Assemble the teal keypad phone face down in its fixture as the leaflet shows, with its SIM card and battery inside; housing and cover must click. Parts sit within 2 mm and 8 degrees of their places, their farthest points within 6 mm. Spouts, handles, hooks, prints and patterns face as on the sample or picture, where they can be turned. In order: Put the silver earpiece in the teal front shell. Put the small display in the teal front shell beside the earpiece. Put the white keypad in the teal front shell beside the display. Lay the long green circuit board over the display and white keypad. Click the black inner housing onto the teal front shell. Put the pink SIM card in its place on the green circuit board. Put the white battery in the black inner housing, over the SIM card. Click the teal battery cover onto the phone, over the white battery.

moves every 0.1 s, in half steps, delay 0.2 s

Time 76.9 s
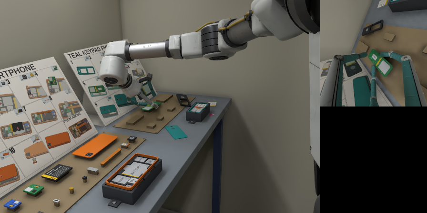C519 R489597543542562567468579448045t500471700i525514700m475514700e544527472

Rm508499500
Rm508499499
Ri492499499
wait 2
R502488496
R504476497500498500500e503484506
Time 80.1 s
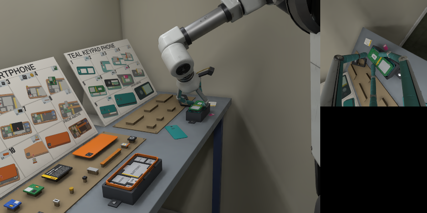C519 R535591520530568567468574440041t500471700i523512702m477511702e586489478

R506496499
R506496501
hold
R502500500501498494500
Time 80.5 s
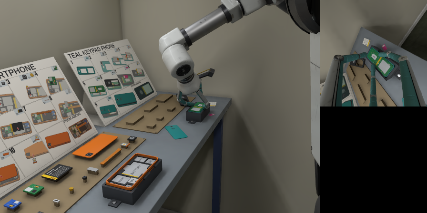C519 R535591520530568567468573440041t500471700i523512702m477511702e586489478

R498502498501500488500
R496502498
R496498498
R499496496500500498500
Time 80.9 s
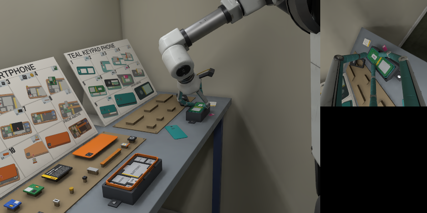C519 R536592520532567567470574440041t500471700i523512702m477512702e585490478

hold
hold
hold
R502498498
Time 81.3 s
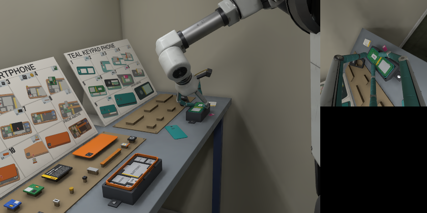C519 R535592520534566567472575440041t500471700i523512702m477511701e584492478

hold
Ri504502500m496502500
Ri506503500m495503500
Rm494504500
Rm494504500
Ri499500500m496504501
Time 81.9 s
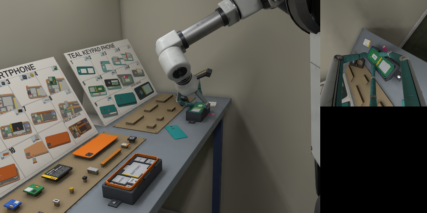C519 R535592520534566567472575440045t500471700i527513702m475512701e584492478

Ri497499500m498504502
Rm502503502
Ri498499500m504503502
Rm506503501
Rm505504500
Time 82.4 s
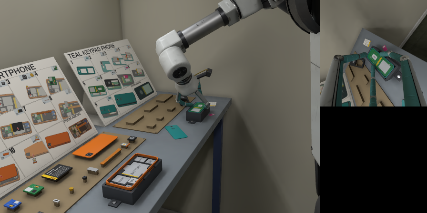C519 R535591520534566567472575440045t500471700i526513702m474512702e584491478

Rm503505499
Rm498505499
Rm497503499
Rm494501499
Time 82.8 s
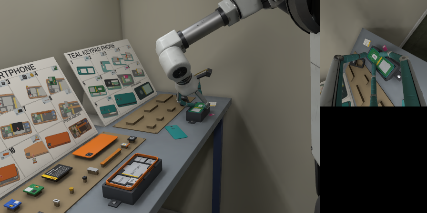C519 R535592520534566567472575440042t500471700i526513702m480513702e584491478

Rt500501500i499501498m496501499
R500494498i500501498m496502499
R500488498
R500480498
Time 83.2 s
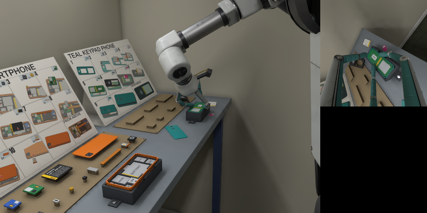C519 R535592520534566567472575440043t500471700i525514700m476513699e584492478

R502476498t500499500
R502478498m501500501
R502482496
R500488496m501499500
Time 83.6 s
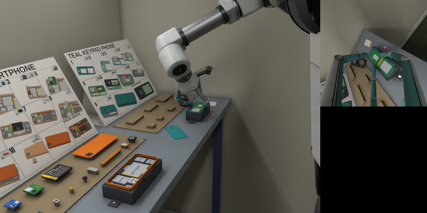C519 R535589520534566567472575440046t500471700i525514700m474515699e585490478

hold
hold
hold
R500492500t500498500i502502500m498502500
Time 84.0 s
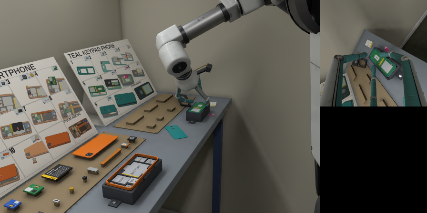C519 R535588520534566567472575440045t500471700i525514700m475514699e585489478

R500486504498504500500t500492500i507505500m493504500
R498478516496510501500t500487500i511507500m488507500
R497476528495516505500t500484500i514508500m486508500
R493478541495524507500t500484500i515508500m485509500
R492482549495528509500t500484500i515509500m485509500
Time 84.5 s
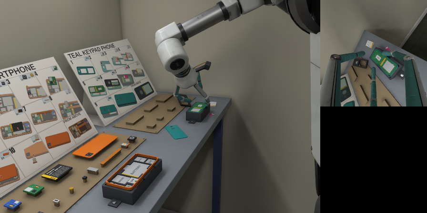C519 R535585522536567564469574440072t500457700i537521700m463521700e585489478

R492486551493532511500t500484500i515509500m485509500
R494490552495532511500t500488500i511506500m489506500
R494492550494534513500
R494494546496534514500
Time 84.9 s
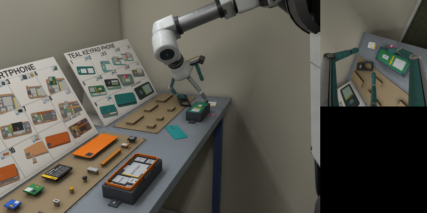C519 R534584529542571556457570443111t500438700i554531700m446531700e584491478

R495496544496534514500
R495496542496534514500
R495496540496534514500
R495496540498534514500
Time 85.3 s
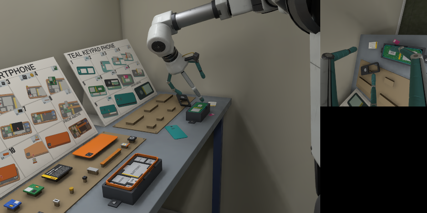C519 R533584537547576545441565452119t500434700i557533700m443533700e580495479

R495498540500534512500
R495500540500534514500
R495500540500534514500
R495500540502534514500
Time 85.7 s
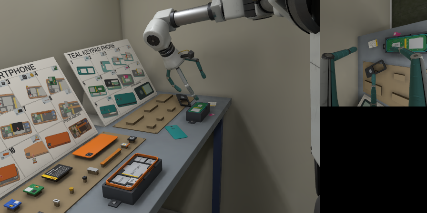C519 R532584544549581533426558466119t500434700i557533700m443533700e574501480

R495502540502534512500
R493504541502532512500
R493508539503528510500
R493510537505524511500
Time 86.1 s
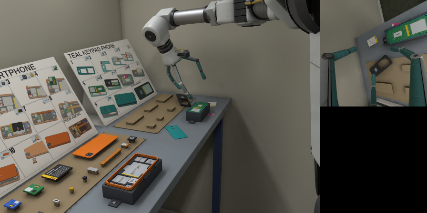C519 R531585550548584524417553480119t500434700i557533700m443533700e569505480

R496512530505520509500
R497514522503516506500
R499514510501510504500
R500510502502506502500
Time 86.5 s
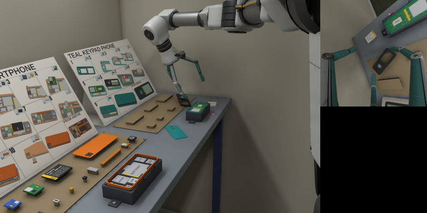C519 R529588557546587518412548494119t500434700i557533700m443533700e558510479

R502504498
hold
hold
hold
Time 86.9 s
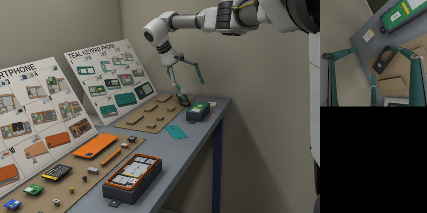C519 R529590558546587517412547497119t500434700i557533700m443533700e556511478

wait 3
R503496494
hold
hold
R505496495
hold
hold
R510508497
R516520498500500498500
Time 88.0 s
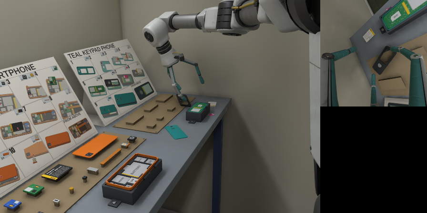C519 R529590558546587517412547497119t500434700i557533700m443533700e556511478

R516526500
R510522497
R504514497
R503508494
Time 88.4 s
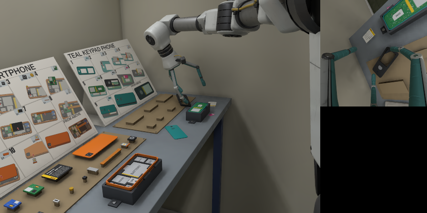C519 R531593558547587517412548497119t500434700i557533700m443533700e556512478

R503504494
hold
Ri500501499
Rm500501500
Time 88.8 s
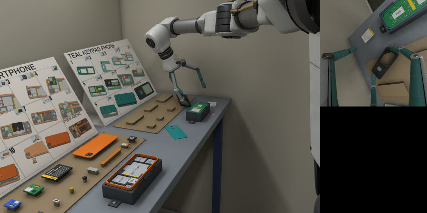C519 R531595558547587517412548497119t500434700i557532700m443532700e555513478

hold
Ri501501500
Ri489494501m511495501
hold
Ri491496500m509497500
Ri491500500m509499500
hold
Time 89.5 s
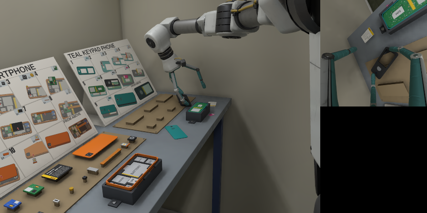C519 R531595558547587517412548497115t500434700i556529700m444530700e555513478

hold
hold
hold
hold
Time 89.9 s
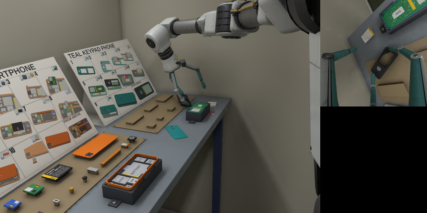C519 R531595558547587517412548497116t500434700i556530700m444530700e555513478

hold
R503486494
R503474494500496500500
R505454493498476500500
R507442489498456498500
R509450489499460496500
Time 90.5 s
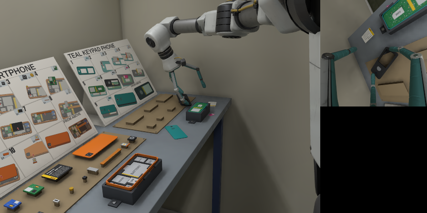C519 R531594558547587517412548496116t500434700i556530700m444530700e556512478

R505470491500476498500
hold
hold
hold
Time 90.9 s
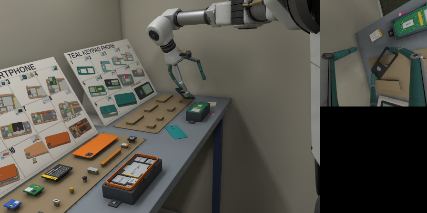C519 R532586558544586526416549479116t500434700i556530700m444530700e567507479

hold
R505482489498474498500
R506470481499448496500
R510462471501428494500
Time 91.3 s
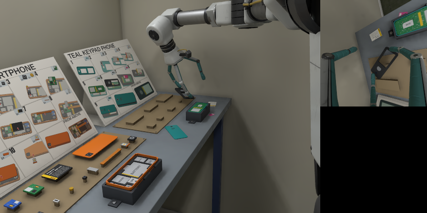C519 R531587558543586526416549478116t500434700i556530700m444530700e567506479

R510466465501422494500
R507474463501422494500
R505480462501422492500
R505486460501422492500
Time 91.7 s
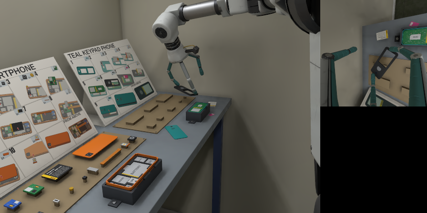C519 R532581555533584542433552447116t500434700i556530700m444530700e583490478

R505488458501422494500
R507492459503422494500e560428469
R507492459502422496500
R505494458504422497500
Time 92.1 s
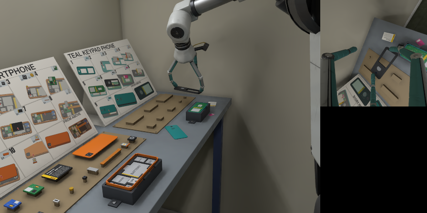C519 R531579550514583555466556424116t500434700i556530700m444530700e594475474

R505496456504422497500
R506498454504420497500
R506498454504422499500
R508498455504426499500
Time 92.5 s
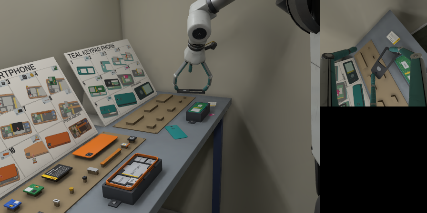C519 R530579544490581558504558419116t500434700i556530700m444530700e603464467

R506500454504432500500
R505500456504440500500
R506498467506450503500
R507498475506458503500
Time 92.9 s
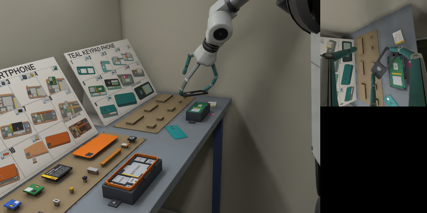C519 R529579537470580552534560428116t500434700i556530700m444530700e607458463

R505502472506462503500
R504506468504462502500e614616474
R503508460504456502500e607624467
R504512454504450502500e597628462
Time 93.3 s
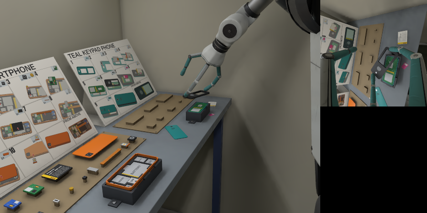C519 R530579532457579544552562441116t500434700i556530700m444530700e616462459

R504514454504450502500e577622465
R502516464504458502500e552606474
R499514478504472502500e530580486
R498508488502484500500e515552494
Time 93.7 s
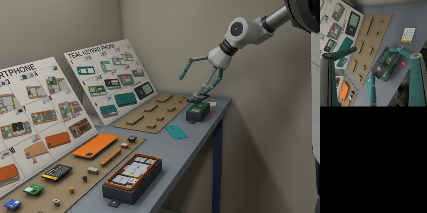C519 R531581524444577531565564459116t500434700i556530700m444530700e634483452

hold
hold
hold
hold
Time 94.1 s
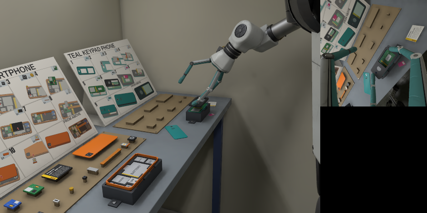C519 R530583522441576527569565466116t500434700i556530700m444530700e637488451

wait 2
R496498500
hold
R496498500
hold
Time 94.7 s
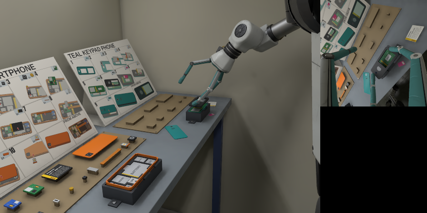C519 R530583522441576527569564466116t500434700i556530700m444530700e636488451

hold
R498498498
R494508497500500496500
R492518499499500494500
R492524499499502492500
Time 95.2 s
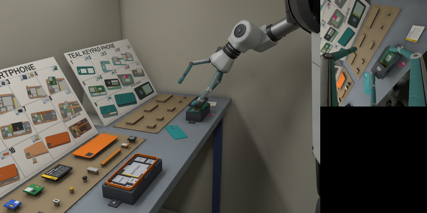C519 R530583522442577527569564466116t500434700i556530700m444530700e636488451

R494524499499502494500
R498520498
R498518498
R500516498
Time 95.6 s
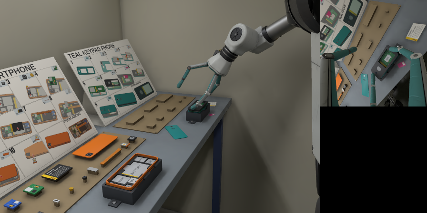C519 R529588522445579526571561465116t500434700i556530700m444530700e632487455

R498522498
R496526500i494501500m507501500
R496530500i494503501m506503501
R494534501i493504501m507503501
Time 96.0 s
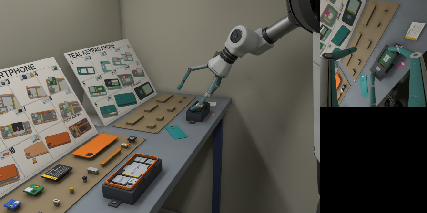C519 R530589522445579527571561465114t500434700i556526699m444526699e632487455

R492536501
hold
Ri496504501m505504501
hold
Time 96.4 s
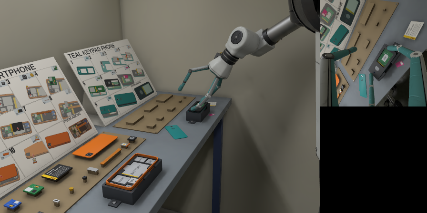C519 R530590522445579527571561465112t500434700i555522698m443522698e632488455

hold
R488528502
hold
R488522502
R488510502
R488498502
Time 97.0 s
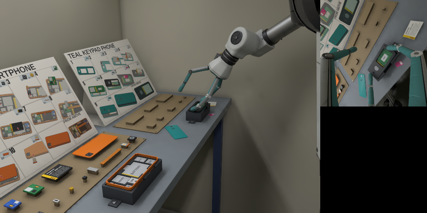C519 R531590522446580526572560465111t500434700i555520697m442520697e631488456

R488488500
R490486499502494502500
R492486497502484502500i496501501m506501501
R495488495502482502500m506498501
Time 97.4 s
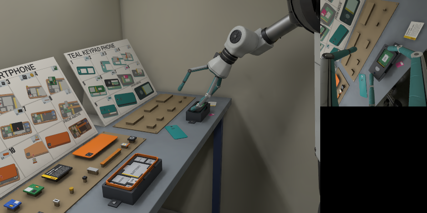C519 R530589522446580526572560465113t500434700i555525698m442525698e631487456

R497488496502486502500m505497500
Ri495498501m504498500
Ri495498501m503500500
R499496496500498502500
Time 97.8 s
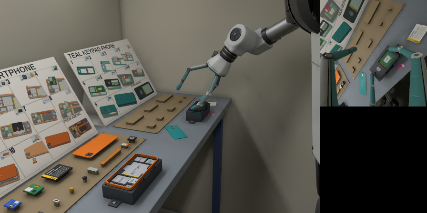C519 R529588522443579522574561471114t500434700i555528699m443526699e633491454

hold
R499498496i495499500
Ri496500501
Ri496501501m504500501
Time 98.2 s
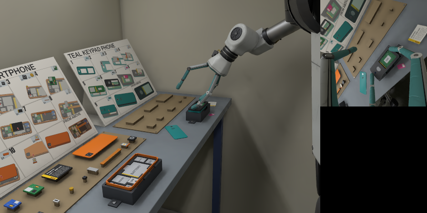C519 R529587522442579522574562472114t500434700i556529699m443526699e634491454

Ri496501501
hold
R500500496m503500500
hold
